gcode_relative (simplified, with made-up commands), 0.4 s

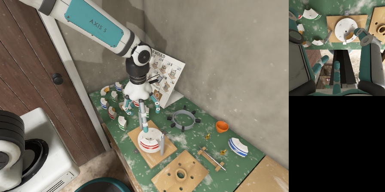R 454 -54 221, -5 5 -100, -91 -41 2, 158, tips 0 -119 127, 76 -24 149, 69 95 129, -19 26 147, -31 -10 147. Base. Camera 207 -376 645, 50 56 -66, 71 -70 -6

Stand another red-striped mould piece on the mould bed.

G91 G1 X-8.6 Y-12.8 Z-75.2 A-0.1 B-0.2 C-2.3 S158.1
